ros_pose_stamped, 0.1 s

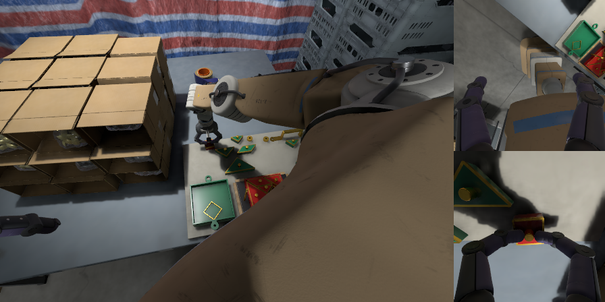R 463 -375 39, 0 0 -100, 64 77 0, 13, tips 0 -15 130, 0 15 131. L 254 128 503, 0 0 -100, 0 -100 0, 126, tips 0 75 146, 0 -74 147. Base. Head -48 56. Camera 64 -54 729, 37 -42 -83, -74 -67 0
right_pose: {position: {x: 0.4631, y: -0.3755, z: 0.0387}, orientation: {x: 0.341, y: 0.940, z: -0.002, w: 0.000}}
right_gripper: {position: 0.0131}
right_thumb: {thumb_x: 0.0000, thumb_y: -0.0150, thumb_z: 0.1303}
right_index: {index_x: 0.0000, index_y: 0.0147, index_z: 0.1305}
left_pose: {position: {x: 0.2535, y: 0.1282, z: 0.5027}, orientation: {x: -1.000, y: 0.000, z: 0.001, w: 0.000}}
left_gripper: {position: 0.1261}
left_thumb: {thumb_x: 0.0000, thumb_y: 0.0746, thumb_z: 0.1460}
left_index: {index_x: 0.0000, index_y: -0.0740, index_z: 0.1466}
base: {forward: 0.0000, left: 0.0000, turn_left: 0.000}
head: {pan: -0.839, tilt: 0.977}

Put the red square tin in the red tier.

right_pose: {position: {x: 0.4632, y: -0.3761, z: 0.0379}, orientation: {x: 0.341, y: 0.940, z: -0.002, w: 0.002}}
right_gripper: {position: 0.0052}
right_thumb: {thumb_x: 0.0000, thumb_y: -0.0116, thumb_z: 0.1303}
right_index: {index_x: 0.0000, index_y: 0.0092, index_z: 0.1306}
left_pose: {position: {x: 0.2538, y: 0.1282, z: 0.5026}, orientation: {x: -1.000, y: 0.000, z: 0.001, w: 0.000}}
